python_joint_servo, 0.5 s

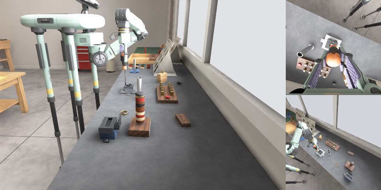R joints -36 116 55 118 -130 -104 -129, 490 -183 211, 1 0 -100, -55 83 -1, 31. Torso joints 601. Base. Camera 877 -1285 417, -22 91 -36, 97 24 0
arm.servo_j([-0.628, 2.026, 0.963, 2.064, -2.271, -1.816, -2.255])
arm.gripper.move(0.031)
torso.move(0.601)
base.move(0.000, 0.000, 0.000)

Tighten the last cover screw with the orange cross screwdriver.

arm.servo_j([-0.529, 1.914, 0.927, 2.055, -2.210, -1.922, -1.208])
arm.gripper.move(0.022)
torso.move(0.600)
